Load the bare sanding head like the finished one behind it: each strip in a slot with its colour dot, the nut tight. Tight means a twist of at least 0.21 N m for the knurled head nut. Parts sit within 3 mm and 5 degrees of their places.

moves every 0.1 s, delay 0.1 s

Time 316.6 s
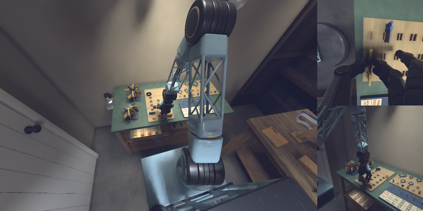C551 R507703391486599506483491598002t500487676i530579678m500513679r470519678e537524350

R464444524500476500500m500490495
R453448530500469500500t500503499m500487494
R447455530500465500500t500506498m500485493
R443471527499464500500t500509497
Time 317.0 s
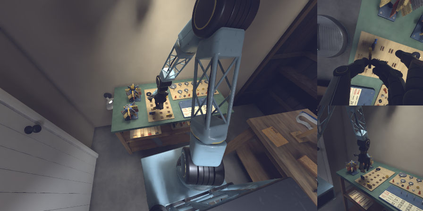C551 R491681401485599502449491585004t500484677i530579678m500511678r470519678e538519343

R440487524499464500500t500511496
R439497520500464501500
R439500515500464501500
R439500510500464501500
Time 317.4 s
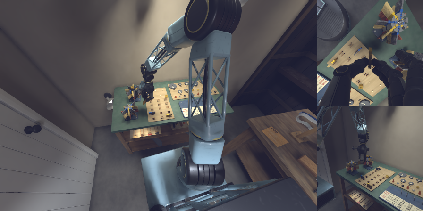C551 R467675410487599493413492548003t500485676i530579678m500512678r470519678e532528355

R438500507500465501500
R441500503500467501500e477529527
R448501500501471501500e477527522
R465503499501481501500
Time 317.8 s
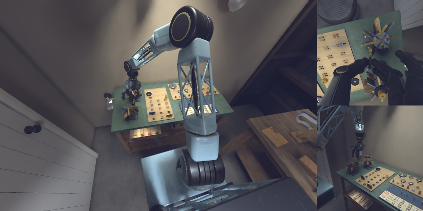C551 R442676412491599487400491500003t500485676i530579678m500512678r470519678e522541367

R481504499501490500500
R493502500500496500500
R498502499500499501500
R500501500
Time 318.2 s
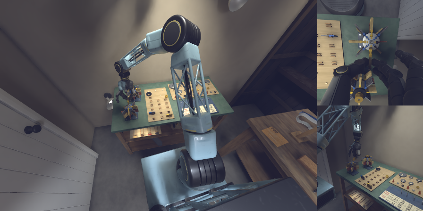C551 R434677412494599486401492485003t500485676i530579678m500512678r470519678e519544369

hold
hold
hold
R497500500501500495500
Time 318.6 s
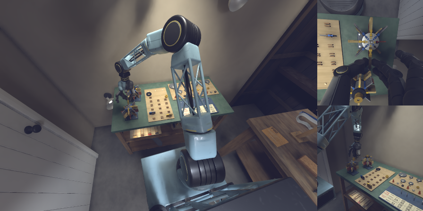C551 R434677412493599486401491486003t500485676i530579678m500512678r470519678e519544369

R495501500502500491500
R494502500502500493500
R498503500501500497500
R502502501
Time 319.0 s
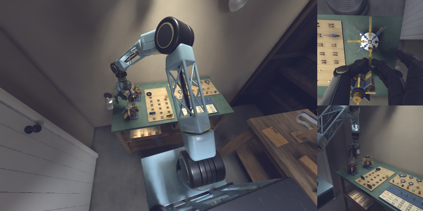C551 R433678412501599488401500486003t500485676i530579678m500512678r470519678e512544368

R501503500
R499504499
R500504500
hold
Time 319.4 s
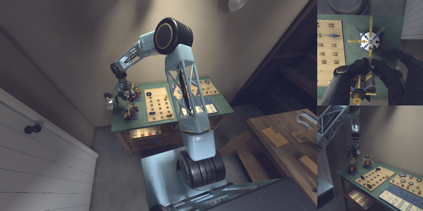C551 R433679412501599488401500486003t500485676i530579678m500512678r470519678e512545368

R500501500
hold
hold
hold
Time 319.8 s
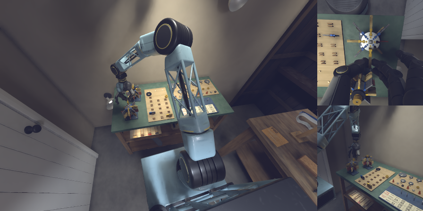C551 R433680412501599488401500486003t500485676i530579678m500512678r470519678e512545368

R500504500
R500508500
R500513500500499500500
R500514500
R500515499500499500500
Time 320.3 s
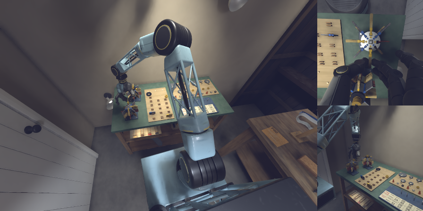C551 R433684412501599488401500485003t500485676i530579678m500512678r470519678e511548370

R499513499500499500500
R499509500
R500505500
hold
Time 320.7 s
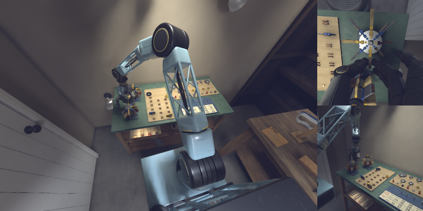C551 R432688412502599488401500484003t500485676i530579678m500512678r470519678e510550371

hold
Rt500503499m500494498
Rt500505499m500491497
Rt500496499m500504499
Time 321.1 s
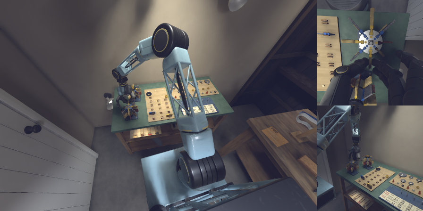C551 R432688412502599488401500484004t500485677i530579678m500512678r470519678e510550371

Rt500491499m500507499
Rt500490497
Rt500491499m500508500
Rt500499500m500504501
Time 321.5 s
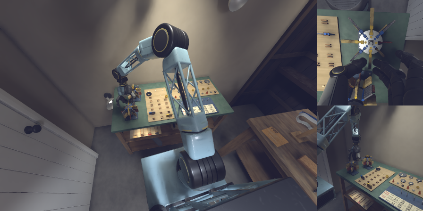C551 R433689412502599488401500484019t500477675i530579678m500519677r470519678e510550371

Rt500503501m500502501
Rt500505501m500500501
Rt500504501
hold
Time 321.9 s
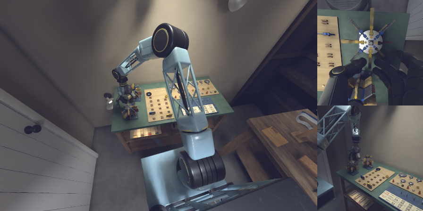C551 R433689412502599488401500484019t500479676i530579678m500521678r470519678e510550371

Rt500502500
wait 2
R500494500
R501487500
R507476499500505500500
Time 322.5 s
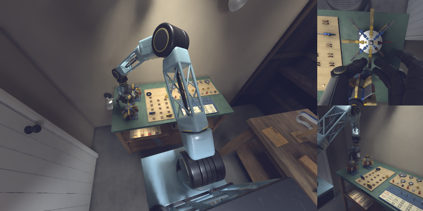C551 R433687412502599488401500484016t500481676i530579678m500521678r470519678e510549371

R516470497500513501500
R532476493500526501500
R547488491500538502500
R557498489500546503500
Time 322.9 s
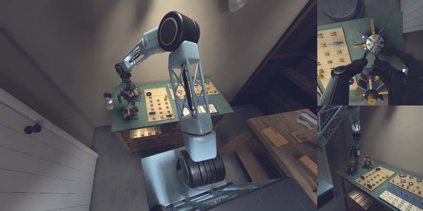C551 R445677410496599490402498519016t500481676i530579678m500521678r470519678e519536361

R561504488500549503500
R562514487501550503500
R561525487501550502500
R558536488501547501500
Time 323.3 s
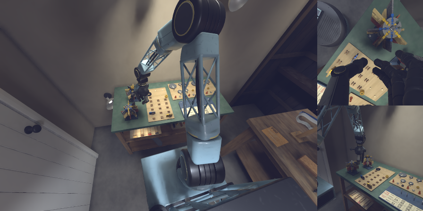C551 R467681405487599497433494574016t500481676i530579678m500521678r470519678e526526352

R552544489502542501500
R537547492502530500500
R522546495501518500500
R508541498
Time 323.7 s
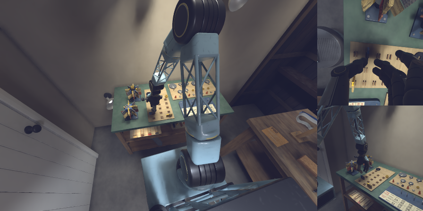C551 R487701401486599506482491598016t500481676i530579678m500521678r470519678e525529355

R502533500500502499500
R500520500
R499510500
hold
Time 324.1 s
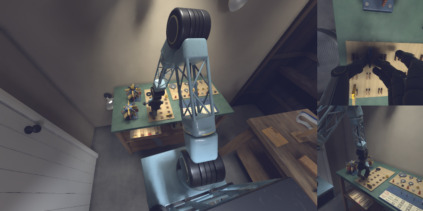C551 R487711401487599506484492598016t500481676i530579678m500521678r470519678e522535361

hold
hold
Rt500506500m500492500
Rm500491499
Rm500490499
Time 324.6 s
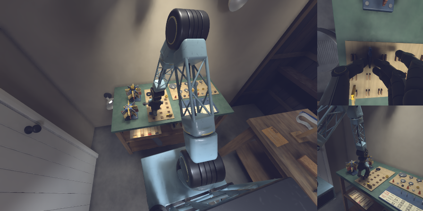C551 R487711401487599506484491598008t500484676i530579678m500516678r470519678e521535361

Rm500493499
Rm500495499
Rt500502500m500493498
Rt500504499m500491497
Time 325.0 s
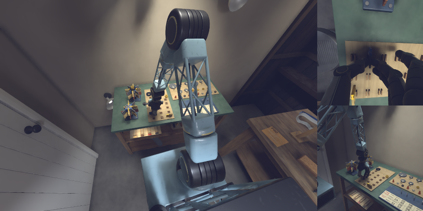C551 R487711401487599507484491598001t500486676i530579678m500511678r470519678e521535361

Rt500505499m500489496
Rt500507498m500488495
Rt500508497m500487494
Rt500509497
hold
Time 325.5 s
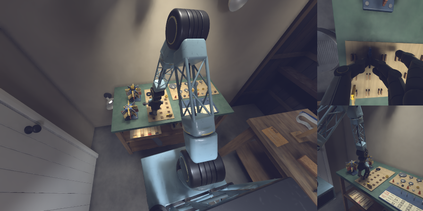C551 R487711401487599506484491598000t500486676i530579678m500509677r470519678e521535361

hold
R500495500
R500488500500499500500
R498472502500497500500
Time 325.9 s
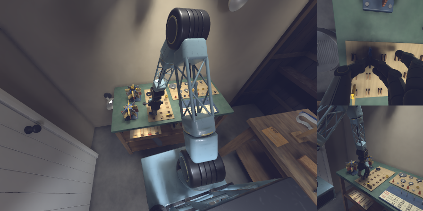C551 R487709401487599506484491598000t500487677i530579678m500509677r470519678e522534360

R494458507500492500500
R483448517500481500500
R472445525500469500500
R463445530500459500500
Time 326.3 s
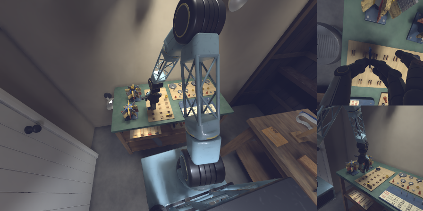C551 R481689407486599504459491591000t500487677i530579678m500509677r470519678e529526351

R458449529500454500500e520505509
R455463524499451500500
R454478518499451500500
R452491511500451501500
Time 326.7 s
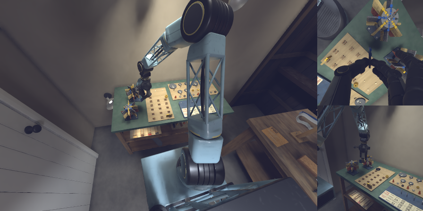C551 R465674416487599495415492551000t500487677i530579678m500509677r470519678e533528355

R452497504500451501500
R452501497500451500500
R452501492500451500500
R452501484500452500500
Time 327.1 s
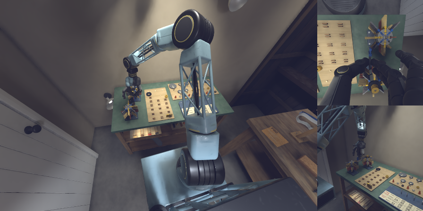C551 R443672417495599486404491474000t500487677i530579678m500509677r470519678e526542369

R453501478500453501500
R458504476501459501500
R467508478501468500500
R480509486500481500500
